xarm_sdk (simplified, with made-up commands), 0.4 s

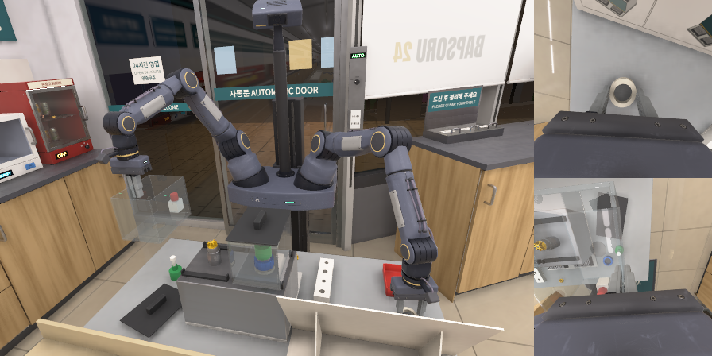R 525 -358 1096, 0 1 -100, 0 -100 -1, 4. L 506 473 743, 0 0 -100, 19 -98 0, 47. Base. Camera 1234 289 1460, -89 -27 -37, -26 96 -7
right.set_servo_cartesian([525.1, -357.6, 1096.5, -179.7, 0.1, 0.2])
right.set_gripper_position(29)
left.set_servo_cartesian([506.2, 473.4, 743.5, -179.8, 0.0, 11.1])
left.set_gripper_position(360)
base.move(0.0, 0.0, 0.0)

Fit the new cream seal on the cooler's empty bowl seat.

right.set_servo_cartesian([525.0, -357.5, 1098.1, -179.1, 0.0, 0.2])
right.set_gripper_position(0)
left.set_servo_cartesian([509.5, 428.8, 811.9, -180.0, -0.3, 10.5])
left.set_gripper_position(356)
base.move(0.1, 0.0, 0.0)
